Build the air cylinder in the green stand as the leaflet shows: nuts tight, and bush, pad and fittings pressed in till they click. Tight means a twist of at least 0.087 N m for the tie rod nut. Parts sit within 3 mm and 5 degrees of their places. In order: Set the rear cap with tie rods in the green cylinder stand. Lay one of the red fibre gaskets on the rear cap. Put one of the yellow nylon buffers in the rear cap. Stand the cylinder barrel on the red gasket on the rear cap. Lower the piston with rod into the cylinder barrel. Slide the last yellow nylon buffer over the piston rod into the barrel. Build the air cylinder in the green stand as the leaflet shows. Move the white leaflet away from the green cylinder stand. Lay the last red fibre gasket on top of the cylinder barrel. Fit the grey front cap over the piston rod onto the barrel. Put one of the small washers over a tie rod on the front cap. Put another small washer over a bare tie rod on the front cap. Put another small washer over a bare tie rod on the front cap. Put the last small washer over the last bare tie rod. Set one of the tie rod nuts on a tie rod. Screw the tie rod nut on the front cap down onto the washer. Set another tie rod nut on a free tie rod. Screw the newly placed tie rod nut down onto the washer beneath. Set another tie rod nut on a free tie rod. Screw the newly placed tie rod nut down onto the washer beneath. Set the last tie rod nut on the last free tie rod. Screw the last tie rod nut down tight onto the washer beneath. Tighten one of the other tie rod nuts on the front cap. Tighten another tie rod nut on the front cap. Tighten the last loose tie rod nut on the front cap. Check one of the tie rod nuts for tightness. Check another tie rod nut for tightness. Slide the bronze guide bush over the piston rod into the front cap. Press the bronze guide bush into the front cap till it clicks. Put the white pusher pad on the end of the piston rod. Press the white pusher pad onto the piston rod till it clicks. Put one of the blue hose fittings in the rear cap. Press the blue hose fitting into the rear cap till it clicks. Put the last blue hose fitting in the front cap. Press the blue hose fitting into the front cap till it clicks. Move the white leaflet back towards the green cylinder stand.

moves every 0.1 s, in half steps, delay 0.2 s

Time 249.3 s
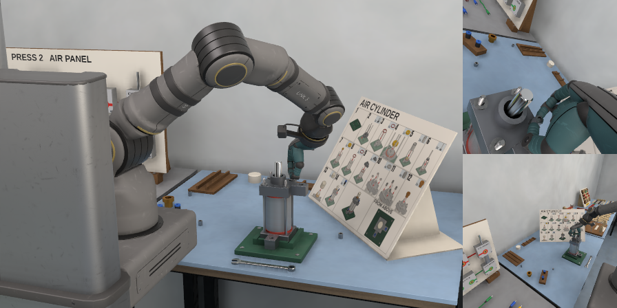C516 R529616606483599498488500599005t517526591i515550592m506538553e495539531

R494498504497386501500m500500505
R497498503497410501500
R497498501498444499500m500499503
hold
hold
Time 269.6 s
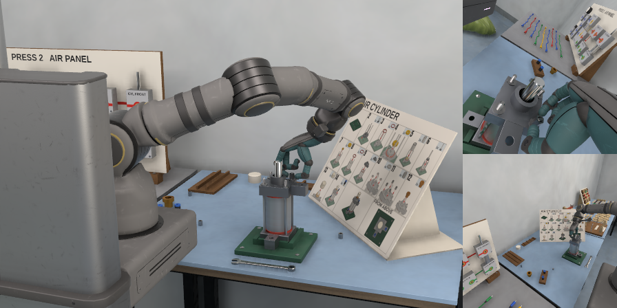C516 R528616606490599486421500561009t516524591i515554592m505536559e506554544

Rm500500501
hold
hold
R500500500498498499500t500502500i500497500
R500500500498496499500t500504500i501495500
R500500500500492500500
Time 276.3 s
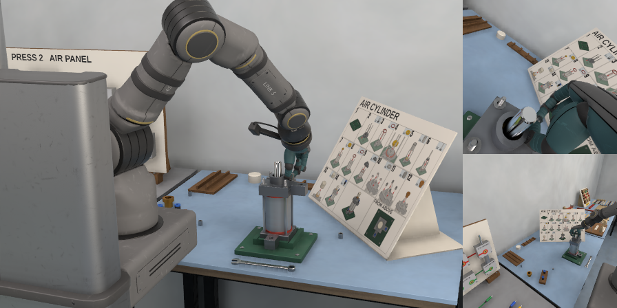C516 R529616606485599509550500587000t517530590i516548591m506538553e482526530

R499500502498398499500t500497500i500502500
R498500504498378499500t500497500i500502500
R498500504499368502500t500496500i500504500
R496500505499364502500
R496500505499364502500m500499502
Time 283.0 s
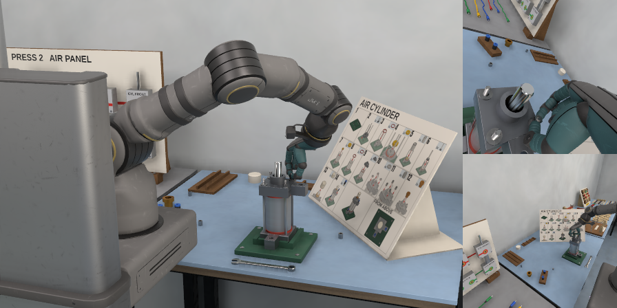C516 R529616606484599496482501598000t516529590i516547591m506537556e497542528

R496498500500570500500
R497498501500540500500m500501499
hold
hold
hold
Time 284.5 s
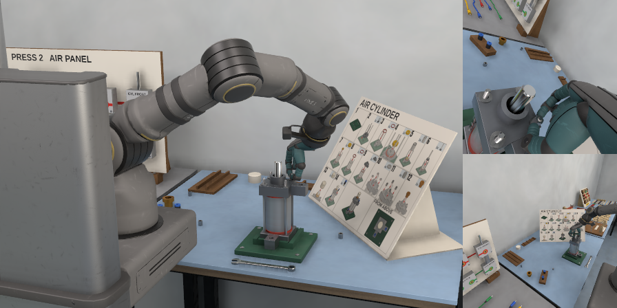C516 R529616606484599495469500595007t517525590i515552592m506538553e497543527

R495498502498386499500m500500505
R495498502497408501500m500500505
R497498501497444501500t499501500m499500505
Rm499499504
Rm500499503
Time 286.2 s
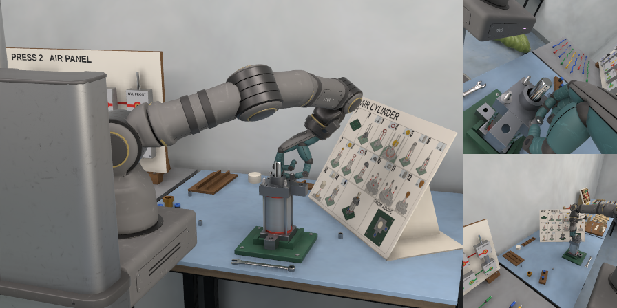C516 R528617606495598483404500528003t515527590i516547592m505537562e507557551

R503498499501594498500t501515493i503486491m500500497
R503500497501624498500t502517491i503483489
R502500494500636500500t503519488i503481486m500500497
R502500494502642501500t503522485i504479483e437426403
R502502494502640501500t503524483i506478481m500500498
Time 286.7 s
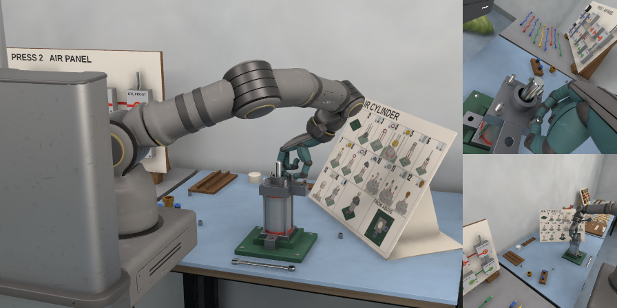C516 R528617607489599487428501569001t515528590i516547592m505537557e505552539

R501500494502634501500t503524482i506477480m500500498
R500500496502622501500m500500498
R499500497500598500500t502524482i506477479m500501498
R498500499500570500500
R497500501500540500500
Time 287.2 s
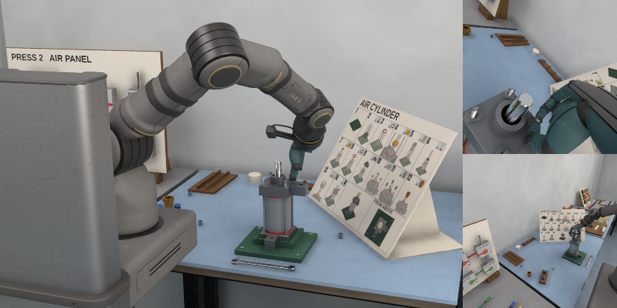C516 R529616606483599502511500599000t516529590i515547592m505537555e490534526

hold
hold
hold
Rt501519487i504481485
R497500503500492500500t500507496i501493496
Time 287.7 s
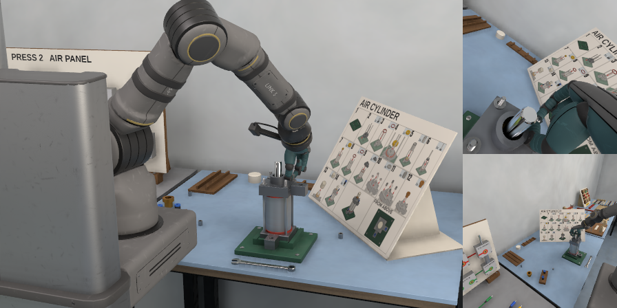C516 R529617606485599509550499586001t516529591i515547592m505538553e483527529

R497500503500474500500t500499500i500501500
R498500504500456500500t500498500
R499500502498462499500t500498500i500502500
R501500503498478499500t501497500i500502500
Rt500495500i499506500m500500501
Rt499497500i499505499m500499505
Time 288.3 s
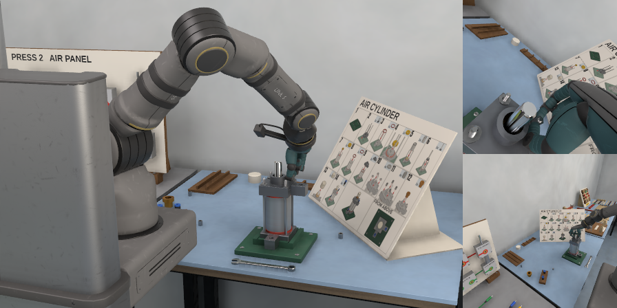C516 R529617606484599506533499594003t516527591i515549592m505538553e487531526

Rt498499500m500500505
R500496500m500500505
R500482500t499501500m500500505
R499462502i500499500
R499430502i500499500m500500502
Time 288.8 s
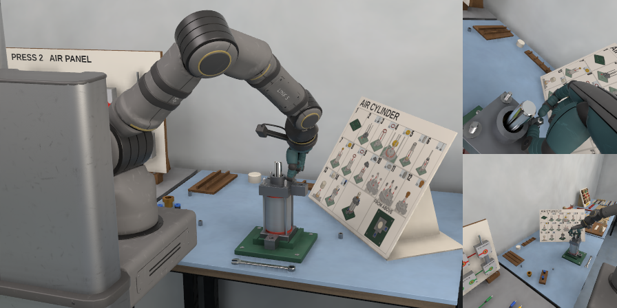C516 R529616606484599505530500595009t515524591i515554591m505537558e487532526

R498404504m500500501
R490382513500496500500m500500501
R478376530499490497500
R453394565498478495500
R426420601498468490500
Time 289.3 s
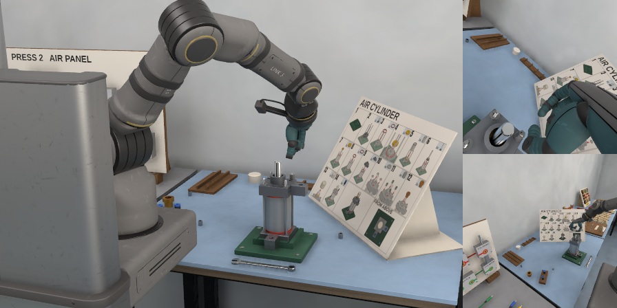C516 R528601607485599505530500595008t515525591i515554592m505537561e480526527

R404450627497458488500
R398468637498456484500
R395480638498454484500
R395488638501454483500
R395494638503454484500
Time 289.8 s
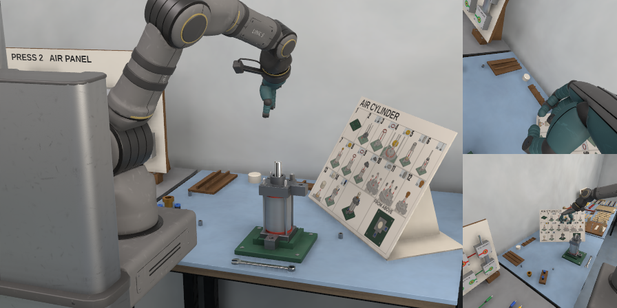C516 R513584627492600500507501600008t515525591i515554592m505537562e476520537

R395500638504454485500
R395506638504454485500
R395512638506454485500
R396520636507456483500
R397530634509456484500
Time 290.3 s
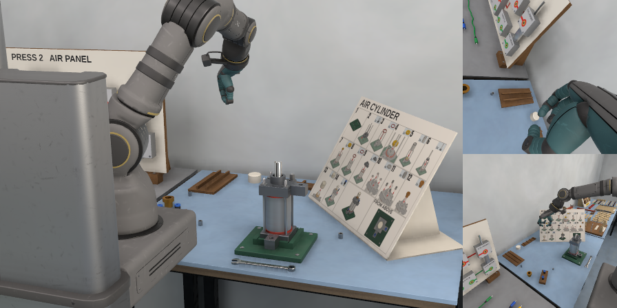C516 R491583656504600500473501596008t515525591i515554592m505537562e480523557

R405550625508458486500
R417572608509464489500
R448598571508476492500e503568575
R474614535e514556543
R496624509
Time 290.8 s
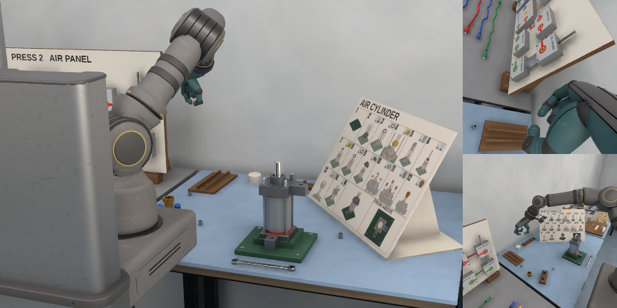C516 R471589682513599507446501584008t515525591i515554592m505537562e481536582

R503626499
R503626499500500500500
R501626498
R501624498
R501620498
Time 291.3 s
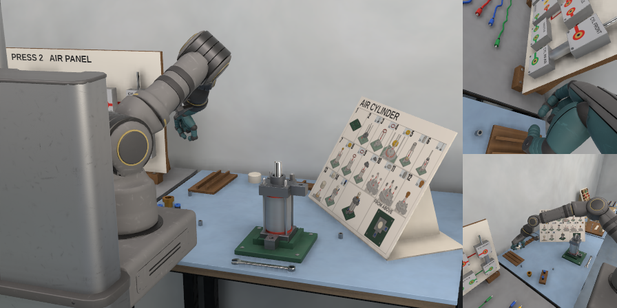C516 R466614689514598510440500580008t515525591i515554592m505537562e483547590

R501602498
R503580499
R502546501
hold
R500504500
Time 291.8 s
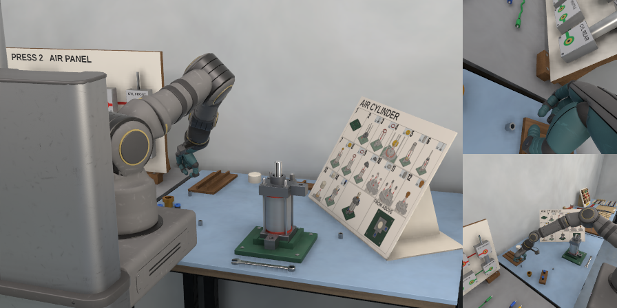C516 R466641688514598510440501580008t515525591i515554592m505537562e485559595

hold
R501498498
R503502499t500497500i500503500
R501522498500502500500
R501544498
R498552499
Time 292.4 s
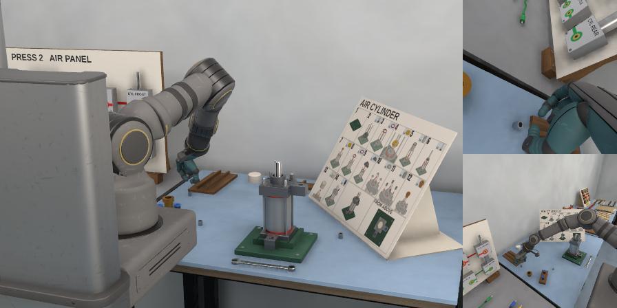C516 R466644688514598510440501580008t515525591i515554592m505537562e485560596

R500544500
R500526500
hold
R501502498
hold
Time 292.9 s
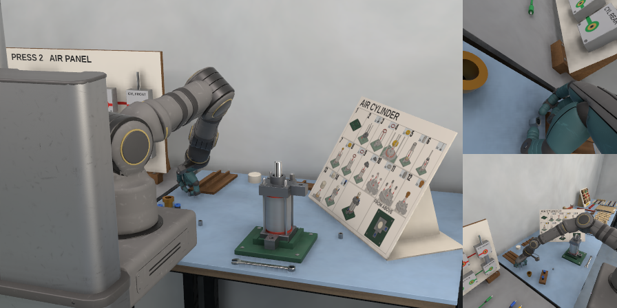C516 R466653688514598510441501580012t515522591i515557592m505537562e484566597

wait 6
Rt500505500i500495500
hold
Ri500495500
Ri501495500
Ri501495500
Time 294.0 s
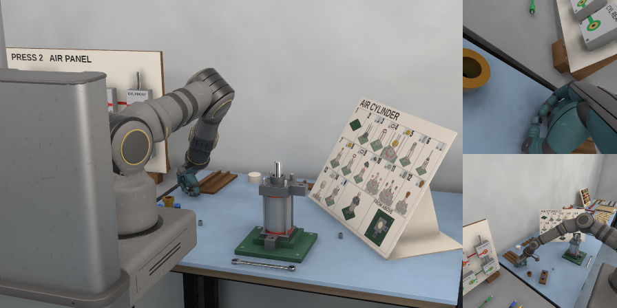C516 R466653688515598510441501580008t515525591i515553592m505537562e484566597

Rt500501500i501495500
Rt500502500i500495500
Rt500499500i500499500
Rt500502498i500497498m500500499
Rt500505497i501495496m500500497
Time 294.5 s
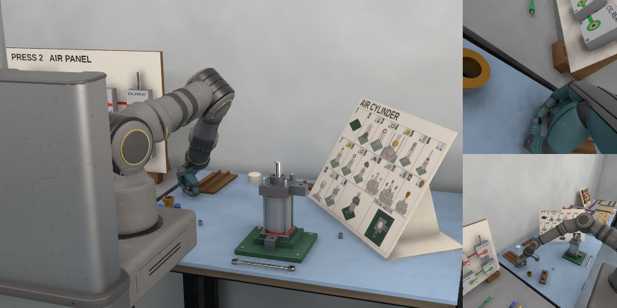C516 R466653688515598510441501580002t515527591i516547592m505537562e484566597

Rt501507496i501493496
Rm500500497
Rt501508497i501493496m500500497
hold
Rm500500497
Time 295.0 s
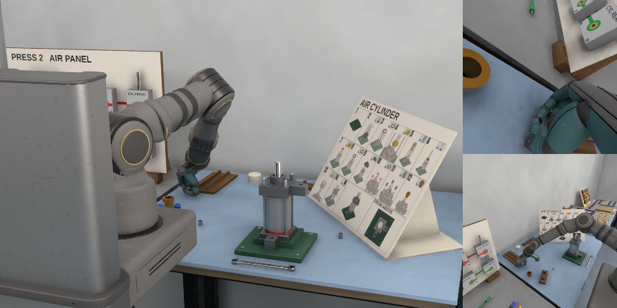C516 R466653688515598510441501580001t515528590i516546591m505537559e484566597

hold
hold
R501484498m500500498
R501472498
R503460499
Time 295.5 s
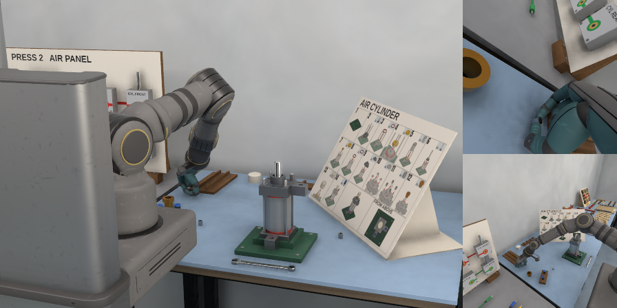C516 R466653688515598510441501580001t515528590i516546591m505537555e484566597

R502460501m500501498
R500470500
hold
hold
hold
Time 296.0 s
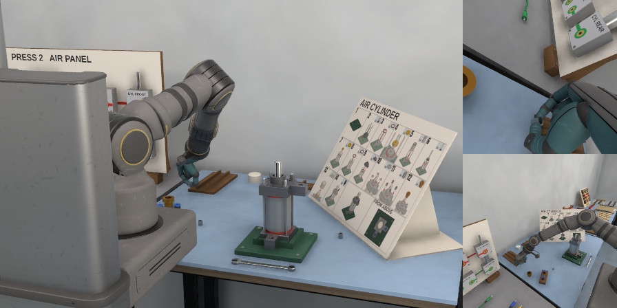C516 R466646688515598510441501580002t515528590i516546591m506538553e484561596

B499499500
B494494500
B485485500
R502498496502502501500 B474473501
B465463501
B459457502
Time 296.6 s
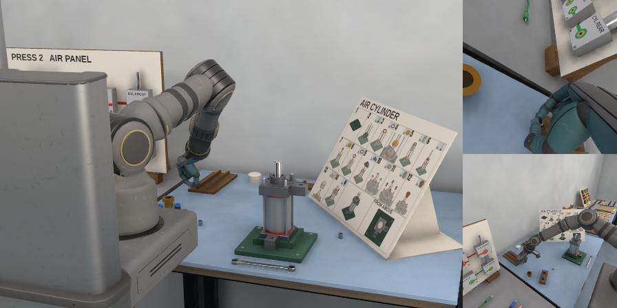C516 R467646686515598510441501580002t515528590i516546591m506538552e486561593

B456455501
B457455501
R500498500 B461459501
B468467502
B477477501
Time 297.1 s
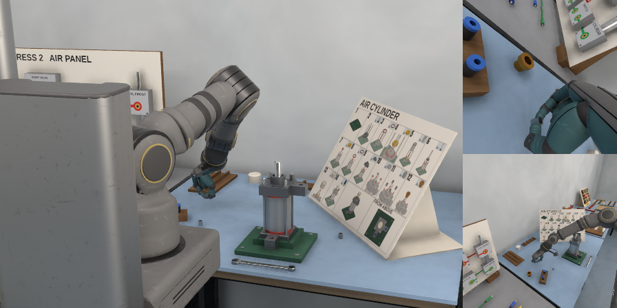C516 R479646660514598511441500581002t515528590i516546591m506538552e498561568

B489488500
hold
hold
hold
hold
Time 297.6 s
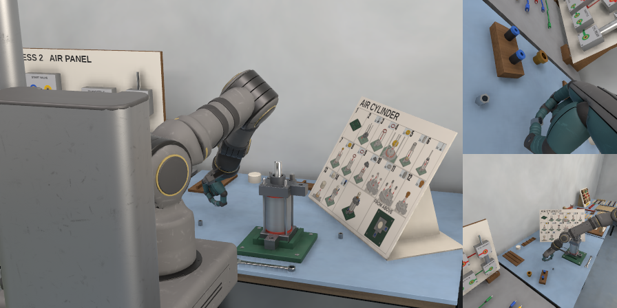C516 R485646647514598511441500581002t515528590i516546591m506538552e504561555

hold
hold
R500472500
R500440500
R500402500
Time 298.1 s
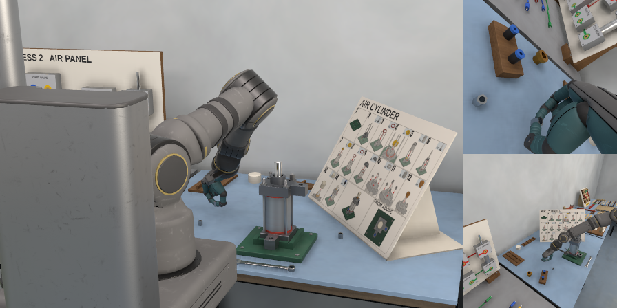C516 R485646647514598511441500581002t515528590i516546591m506538552e504561555

R501384498
R501372498
R502370496
R505370493500498500500
R510376482500492500500
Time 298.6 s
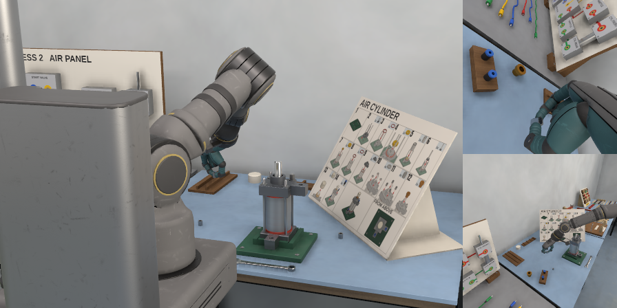C516 R485624647514598511441500581002t515528590i516546591m506538552e503550551

R526394455500482500500
R542418427500470500500
R557446403499462502500
R563466394497458501500
R565482389497456501500e559514414
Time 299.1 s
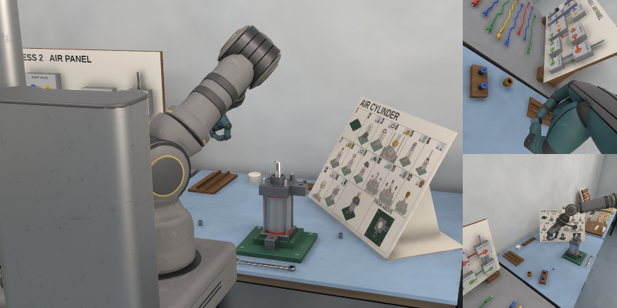C516 R489601639514598513432500573002t515528590i516546591m506538552e505539541

R563496388498454499500e553520418
R566510387499454502500
R565522389499454502500
R560540395499458502500
R553556407498462499500
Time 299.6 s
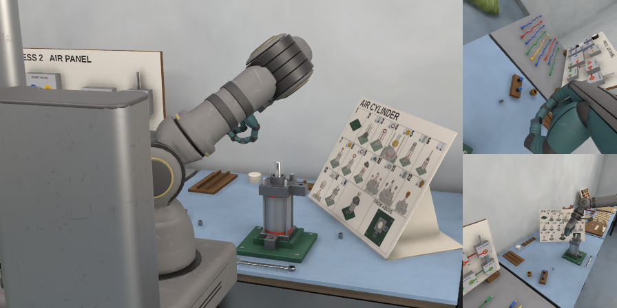C516 R503598615509598516412500547002t515528590i516546591m506538552e516541522

R537564433498472499500
R523560462
R509542484
hold
hold
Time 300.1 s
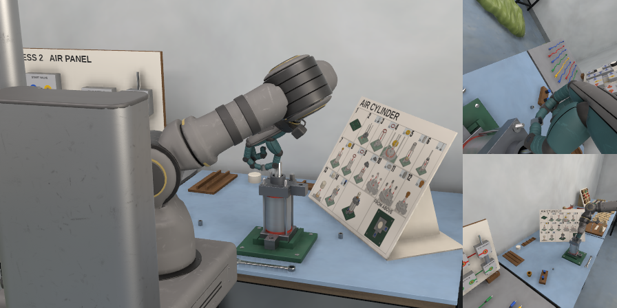C516 R512610600505598517404500527002t515528590i516546591m506538552e523548512

R501500503500498500500
hold
hold
R499500502
hold
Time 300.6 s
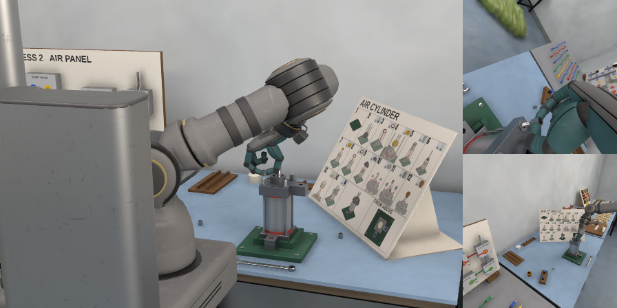C516 R512611600505598517403500526002t515528590i516546591m506538552e523549512

hold
R499500502
R499502502
R499508502
R499512502
R499516502
R499516502
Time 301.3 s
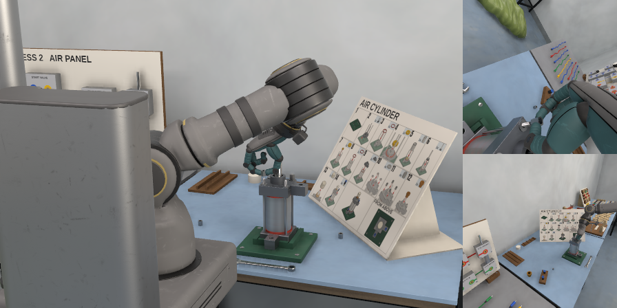C516 R512612600505598517403500526002t515528590i516546591m506538552e523549513

R500516500
R500514500
hold
hold
hold
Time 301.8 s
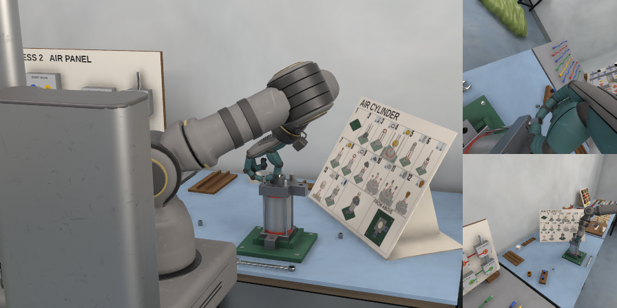C516 R512615600505598517403500526002t515528590i516546591m506538552e524551513

R500504500499512502500t501514493i503487491m500499501
R503502499499528502500t503522486i505480484
R503502499499564502500t504525483i506477481m500500501
R504500500499596502500t504526482i506477480
R507496499500624500500m500501500
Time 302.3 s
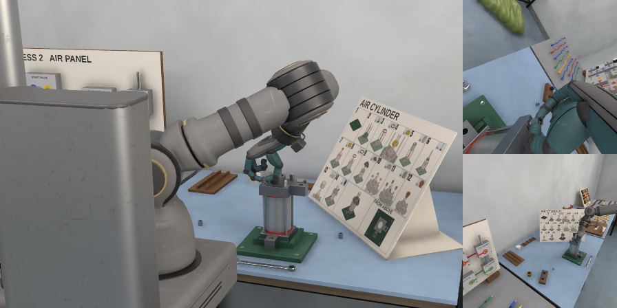C516 R512615600506598517405500532001t515528590i516546591m506537553e524550512

R510490502500634500500
R510480507498634499500m500500499
R510470511498630499500
R506470511501606498500i506476477
R501474509503578497500
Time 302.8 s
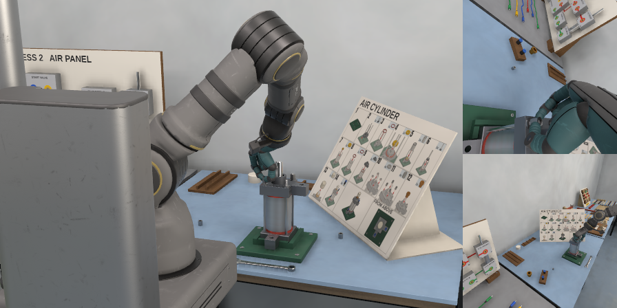C516 R514615600516599506460501592001t515529591i515546592m506538553e508528508

R497484503503554497500
R496492500503544499500e427484532
R494494499502542501500e438490528
R492498499500542500500
R493508495501544498500
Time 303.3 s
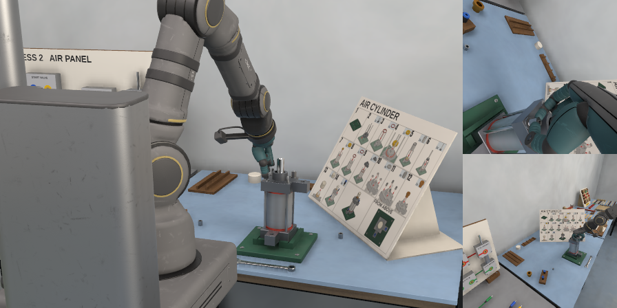C516 R514613601517599496519501598000t515529592i516546593m506538552e481516521

R493516491501542498500e452504531
R497512492501530498500
R500508496
R500506500498506499500
R500506500498502499500
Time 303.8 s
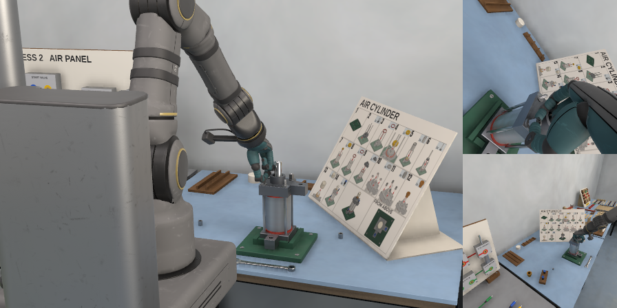C516 R513615599514599492547500588000t515529592i516546593m506538552e470515527

hold
hold
R499502502498496499500t503520486i505480484
R500496504498490499500t501508496i502492495
R501492507497480501500t500499500i500501500
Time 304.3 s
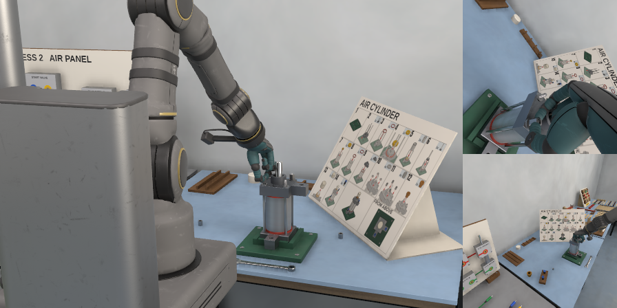C516 R513615599515599492549499587000t515529592i516546593m506538552e470515527

R502486510497470501500t500498500
R503482508500462500500t500498500i498502500
R506482507500460500500t500499499i499503500
R506484507500458500500t500497499i499507500m500500502
R505492504499454502500t500497498i499506499m500499505e565508465
